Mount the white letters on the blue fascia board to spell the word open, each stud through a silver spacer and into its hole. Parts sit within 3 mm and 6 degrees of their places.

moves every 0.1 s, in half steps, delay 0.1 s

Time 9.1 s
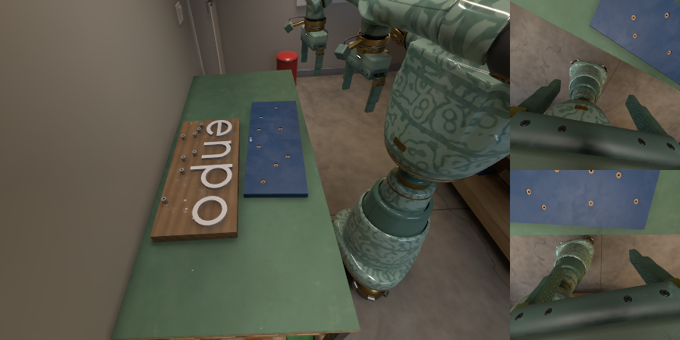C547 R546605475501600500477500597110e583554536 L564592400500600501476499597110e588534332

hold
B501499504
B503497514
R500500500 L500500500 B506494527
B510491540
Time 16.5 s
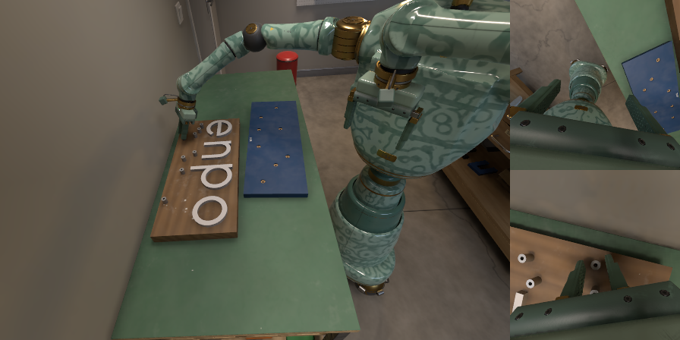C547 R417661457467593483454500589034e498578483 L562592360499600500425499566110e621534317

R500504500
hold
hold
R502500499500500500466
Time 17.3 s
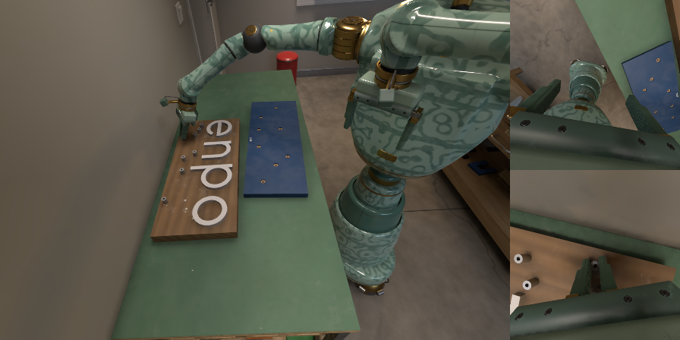C547 R417662457467593483454500589015e498578482 L562592360499600500425499566110e621534317

R500490500
R502478499
R506462500
R513450500500498500500
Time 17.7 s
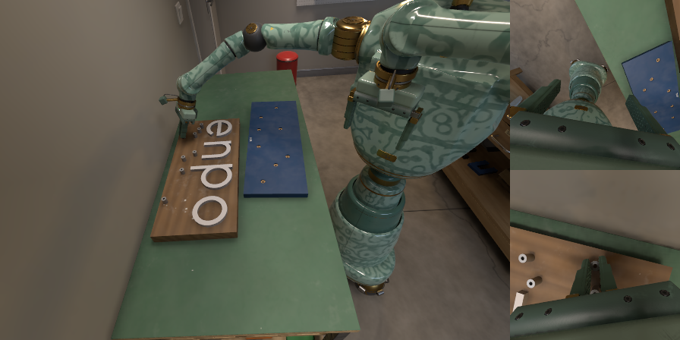C547 R417658457467593483454500589015e499577485 L562592360499600500425499566110e621534317

R532454496500492500500
R556470492500488500500
R580486488500484500500
R597498482500482500500
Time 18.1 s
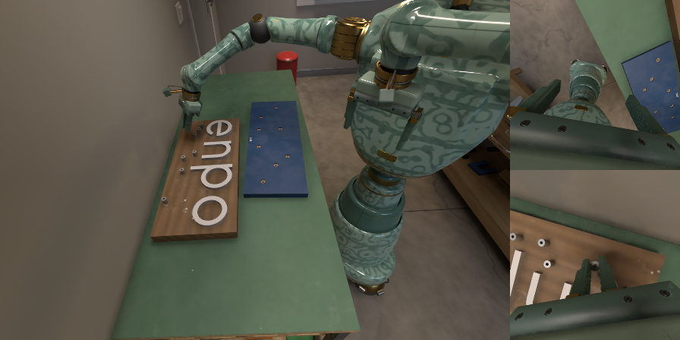C547 R428651455468593480447499585015e506575498 L562592360499600500425499566110e621535317

R606504482499480498500
R606506482499480498500
R606506482499480498500
R604506482499480498500
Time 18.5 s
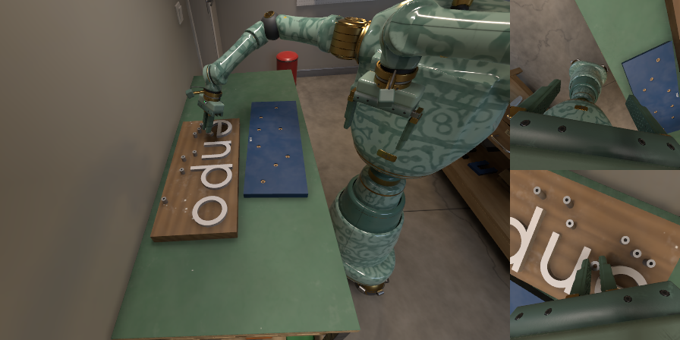C547 R450652451471592476435499576015e516577510 L562592360499600500425499566110e621535317

R606506482499480498500
R606506482501480497500
R606508483501478497500
R606508483499478498500e539504527
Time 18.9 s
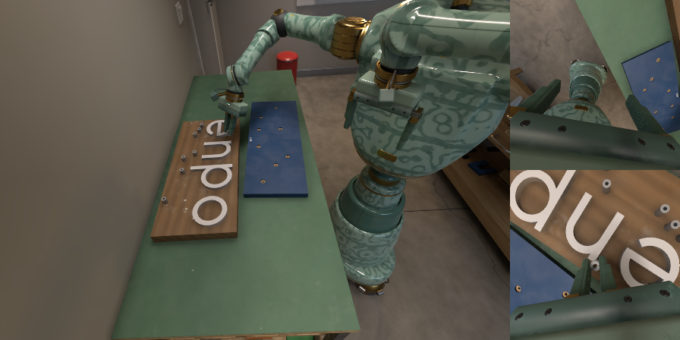C547 R472653447475593472425499566015e525578517 L562592360499600500425499566110e621534317

R604510482499480498500e536508526
R596512485500482500500e529506518
R574520488500486500500e514502510
R550528492499490498500e501500502
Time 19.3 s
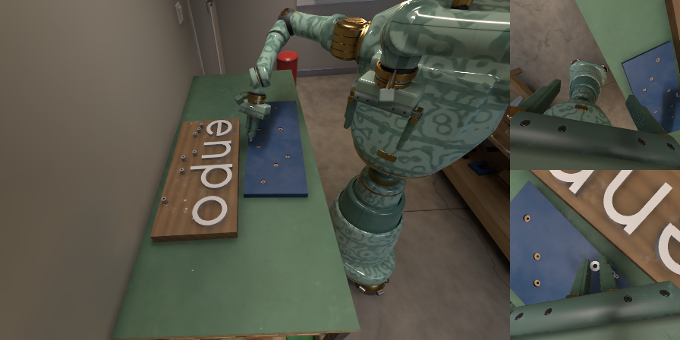C547 R492656443478592469417499556015e532579522 L562592360499600500425499566110e621534317

R526528496e493500498
R510522499e492502496
R503510501e495502497
Re498500501
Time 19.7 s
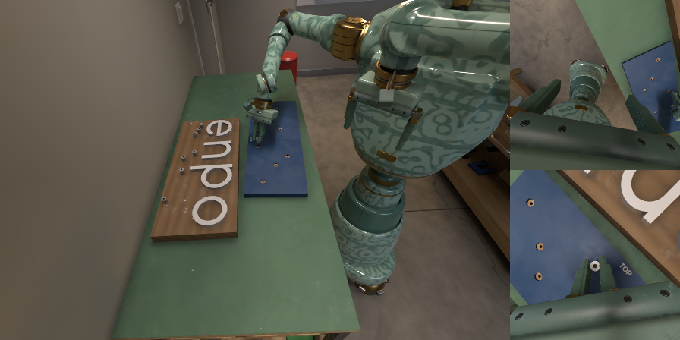C547 R495660443480593468416500554015e531579521 L562592360499600500425499566110e621535317

hold
R500500500
R500502500503500501500
R498510501506500506500
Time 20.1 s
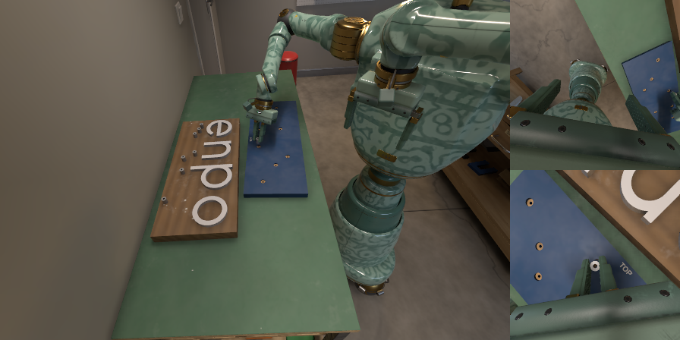C547 R495660443480593469416500554015e530579521 L562592360499600500425499566110e621535317

R498516501508500512500e482494489
R500516500507500515500e478492486
R502514499506500513500e483494487
R503514501e484496489
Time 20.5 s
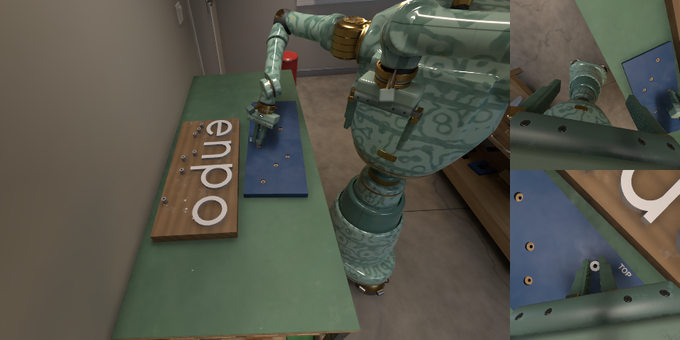C547 R495664443471592474416489553015e526578518 L562592360499600500425499566110e621535317

R502512499e484494491
R504508499e489496491
R506504498499500498500e492496496
R504504499494500487500e497488499 Le500500500
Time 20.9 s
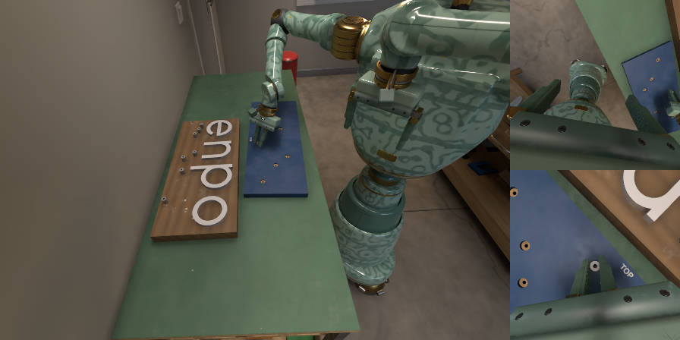C547 R496666443471592474416489553015e524577517 L562592360499600500425499566110e621534317

R498504501487500479500
R498502501489500485500
R498504501
hold
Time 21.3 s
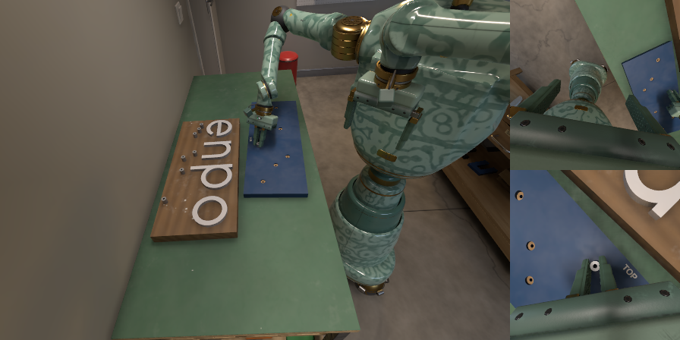C547 R495666443480592467416501554015e524575517 L562592360499600500425499566110e621534317

hold
hold
hold
R498504501502500499517
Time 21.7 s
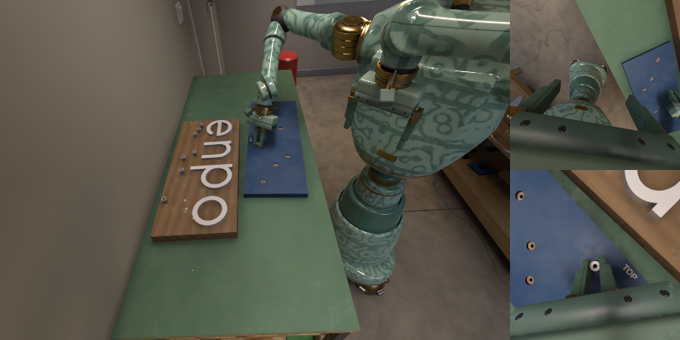C547 R495666443480592468416500554015e524575517 L562592360499600500425499566110e621534317

hold
hold
hold
R502496499
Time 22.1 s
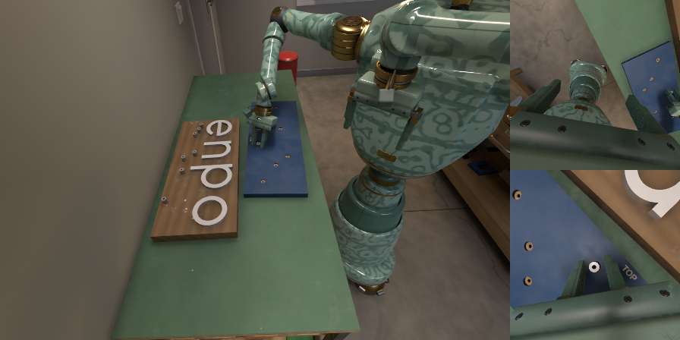C547 R495667443480593468416500554032e524575517 L562592360499600500425499566110e621534317

R502488499
R501478502
R501462502
R494448502500500500503
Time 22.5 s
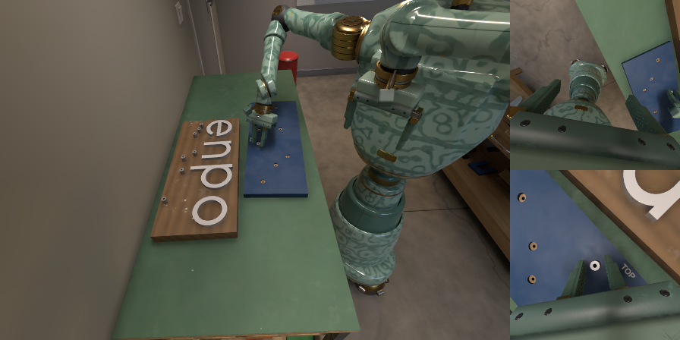C547 R495662443480593468416500554032e526574518 L562592360499600500425499566110e621534317

R475450506
R449462513504500499500
R424478519505500496500
R406490523505500496500e472508480
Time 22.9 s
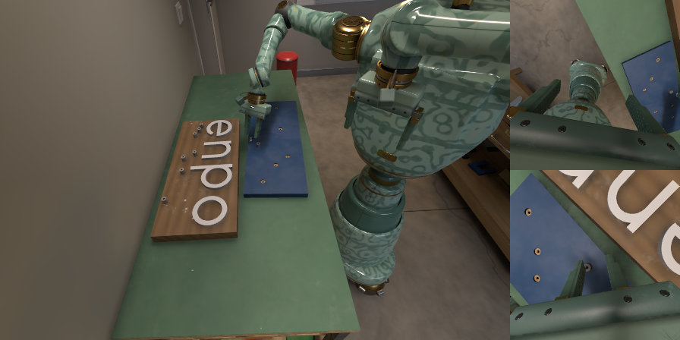C547 R485654446482594470416500554035e527572519 L562592360499600500425499566110e621534317

R400494523506500498500e466512475
R400494523508500497500
R399494525507500496500
R399494525507500496500
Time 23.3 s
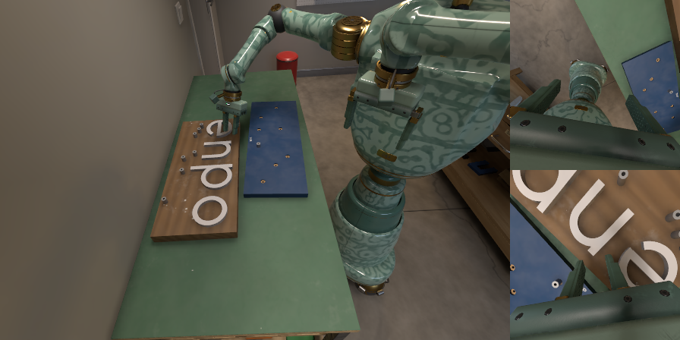C547 R463653451485596475415501553035e518573512 L562592360499600500425499566110e621534317

R397494526508500497500
R399496525508500497500
R403496524506500498500
R408500522506502500500
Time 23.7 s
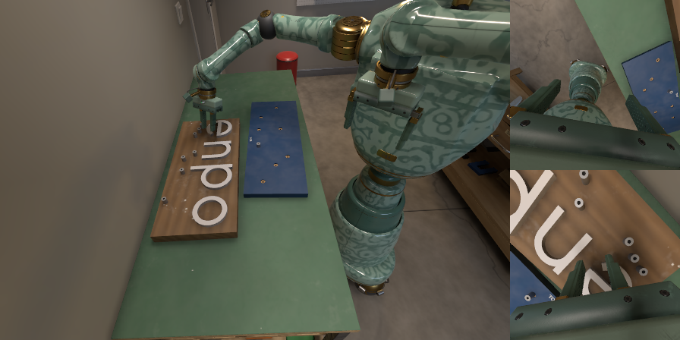C547 R441652457488597479415501553035e507575500 L562592360499600500425499566110e621534317

R426512518506502500500
R449522513
R475526508504500501500
R491522505
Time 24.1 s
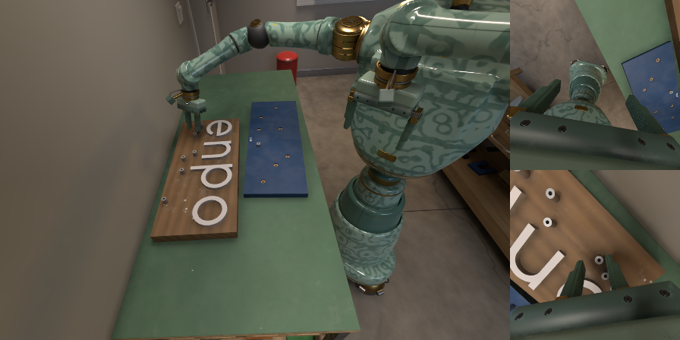C547 R429656459489598482415501553035e501578489 L562592360499600500425499566110e621534317

R499512503
hold
hold
hold
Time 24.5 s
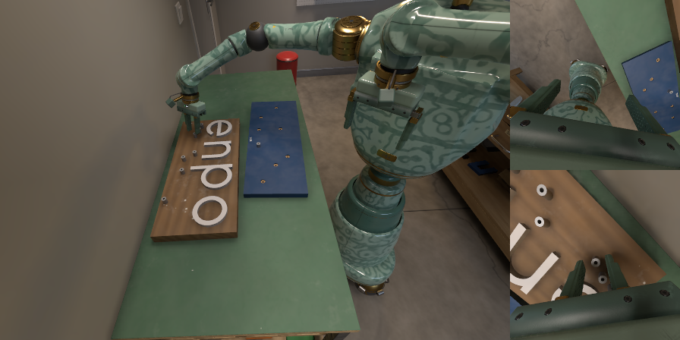C547 R429658460489598483415500553035e500579488 L562592360499600500425499566110e621534317

hold
R503510501
R501520502
R501520502
R501514502
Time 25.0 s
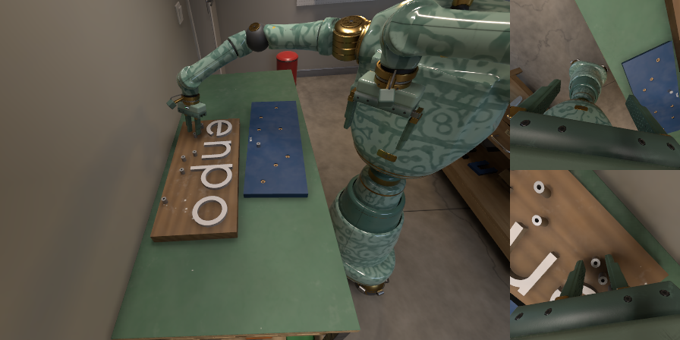C547 R429660460489598483415500553035e500580487 L562592360499600500425499566110e621534317

R501508502
R502506499
hold
hold
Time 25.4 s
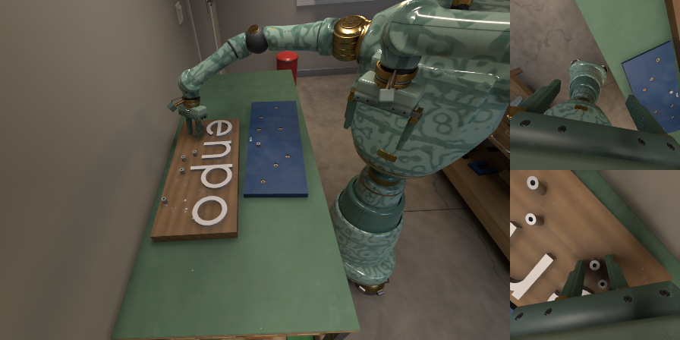C547 R429662460489598483415500553035e500581487 L562592360499600500425499566110e621534317

R500500500498502501465
hold
R501498502500500500500
hold
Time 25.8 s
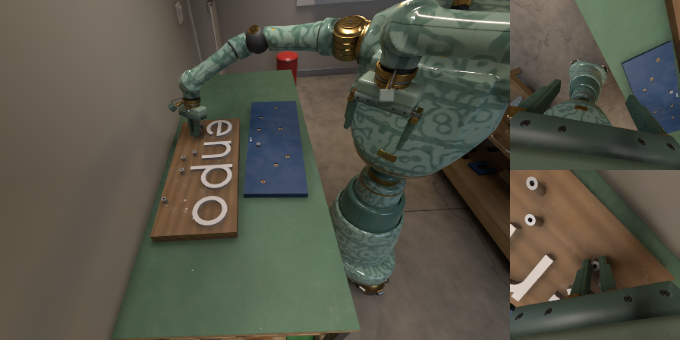C547 R429662460489598482416500554014e500581487 L562592360499600500425499566110e621534317

hold
R502490499
R502478499
R505462503
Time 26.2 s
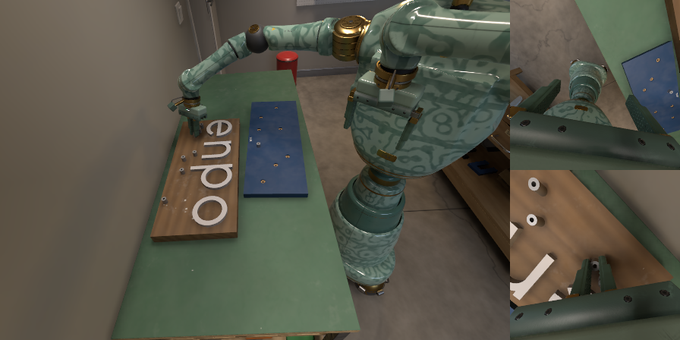C547 R429660460489598483416500554014e500580488 L562592360499600500425499566110e621534317

R511450503
R534454506
R558470510
R584486516
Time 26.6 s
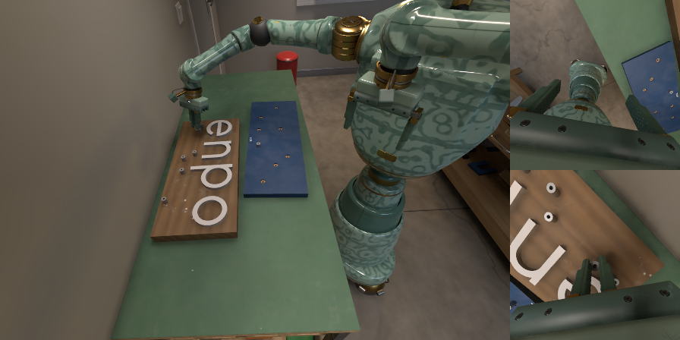C547 R436652461488598483416499554014e506576498 L562592360499600500425499566110e621534317

R599498518
R603504518e561492570
R606506519e566496564
R605506518e568498557
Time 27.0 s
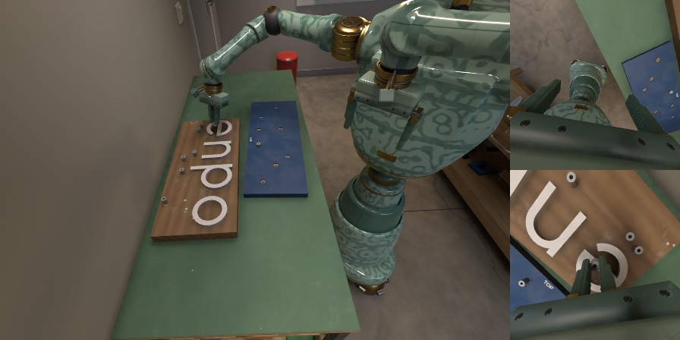C547 R457652465488598483416499554014e519574513 L562592360499600501425499566110e621535317

R605506518
R605506518
R606506519501500497500
R603508518
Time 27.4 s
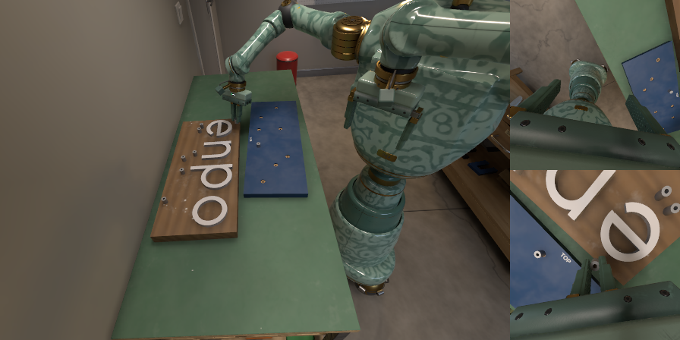C547 R479653468488598483416499554014e534571523 L562592360499600500425499566110e621534317

R599512518e566490528
R574520513e549500520
R549528509
R525528504
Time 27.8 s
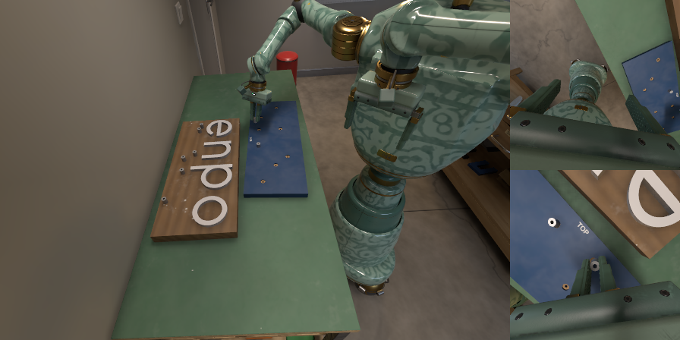C547 R496657471488598483416500554014e545570528 L562592360499600500425499566110e621534317

R509522501
hold
R500502500
hold
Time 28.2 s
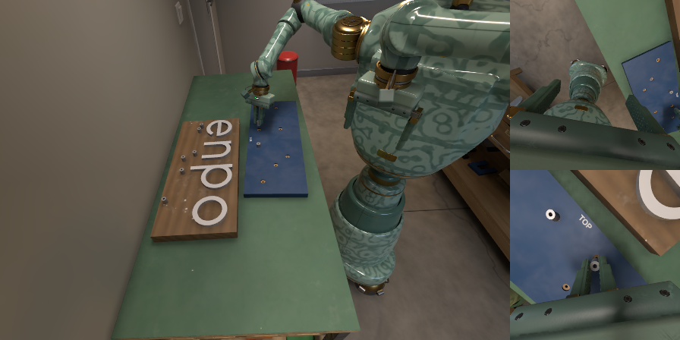C547 R497660471489598483416500554014e544570527 L562592360499600500425499566110e621534317

hold
R500510500496500493500
R500520500491500486500
R499522498491500486500
R499518498492500490500
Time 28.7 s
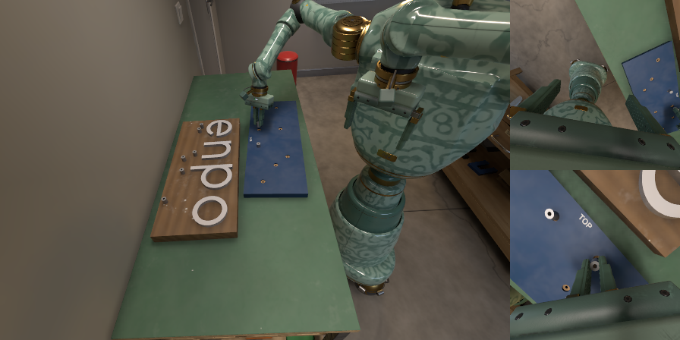C547 R497663471495598479416508554014e541571526 L562592360499600500425499566110e621534317

R500514500496500495500
R501512502
R499508503
R497504503
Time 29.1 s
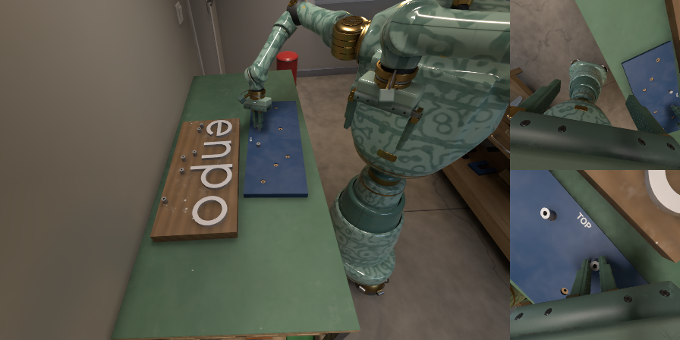C547 R496666471498597476416512554014e540572526 L562592360499600500425499566110e621534317

R499504503508500510500e505502503
R500506500515500520500
R501504497510500516500
R501502497
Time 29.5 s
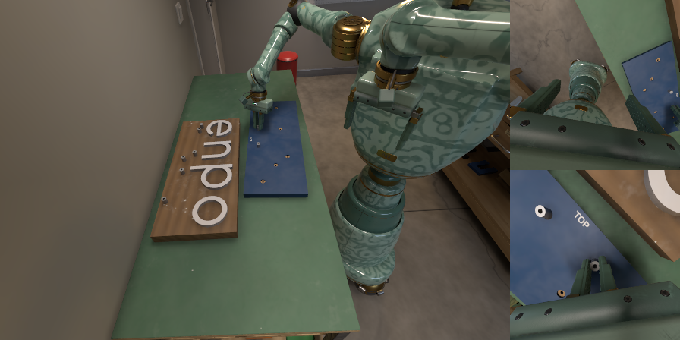C547 R496667471490598482416501554014e540572526 L562592360499600500425499566110e621534317

R500504500500500500500
hold
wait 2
R500504500500500500518
hold
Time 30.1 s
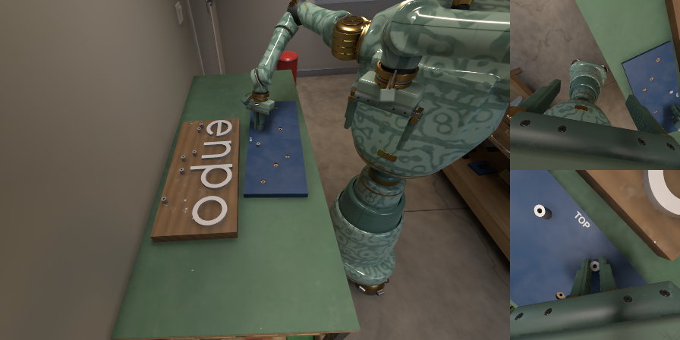C547 R496667471489598482416500554014e540572526 L562592360499600500425499566110e621534317

R500502500
hold
R503494501
R502486499
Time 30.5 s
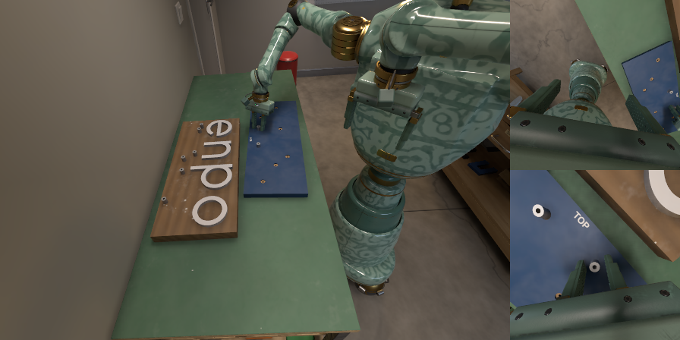C547 R496667471489598482416500554032e540572526 L562592360499600500425499566110e621534317

R500470500
R498454501e522488508
R487450500502502499503e512488504
R470454498503502497500e491490497
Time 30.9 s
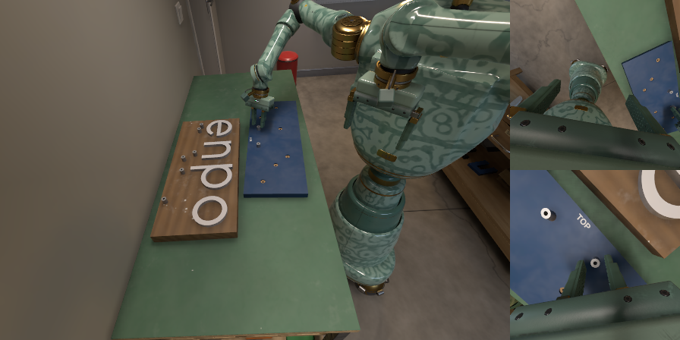C547 R496660471489598483416500554033e543569527 L562592360499600500425499566110e621535317

R442468496505504496500e464496487
R418484494507506496500e435506471
R403492494507508496500e427512463
R401494493507508496500e427516459
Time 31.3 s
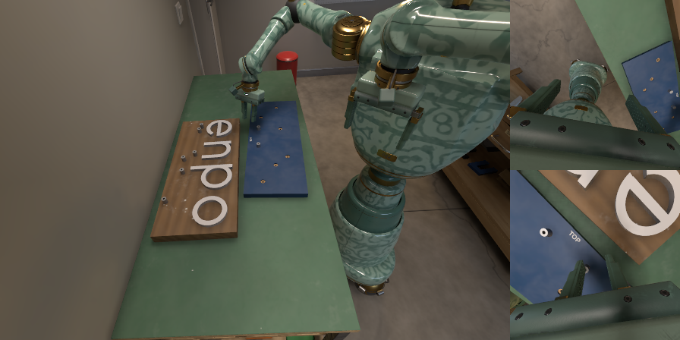C547 R482654470491599487418500557035e532570522 L562592360499600500425499566110e621534317

R401494495507508496500
R401494495507508496500
R399494494507508496500
R399496494509508495500
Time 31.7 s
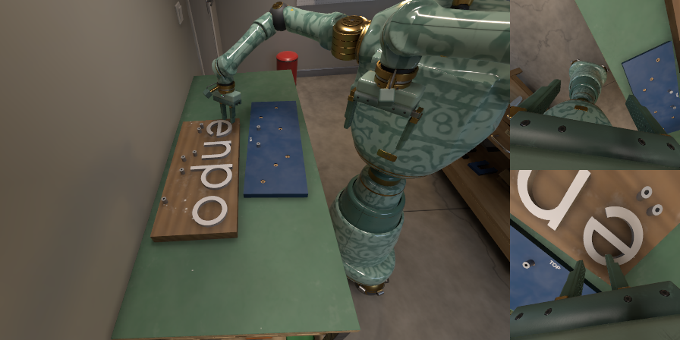C547 R460653470495600492422501562035e516573510 L562592360499600500425499566110e621534317

R399496496509508495500
R406498496507508496500
R420506495506506498500
R442520496506504500500
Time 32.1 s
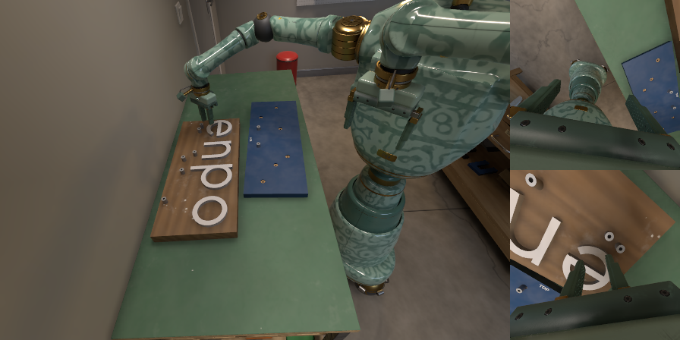C547 R439653468500600497425502566035e502577493 L562592360499600500425499566110e621534317

R466526501504502501500
R484522503
R495514504
R501506502
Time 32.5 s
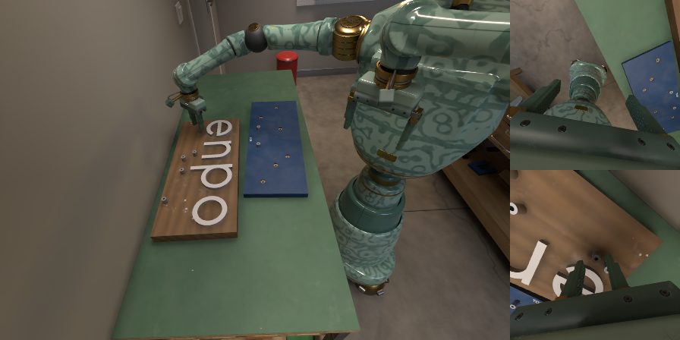C547 R433657468500600499426501567035e499580485 L562592360499600500425499566110e621534317

hold
hold
R501510502
R501518502500502500500
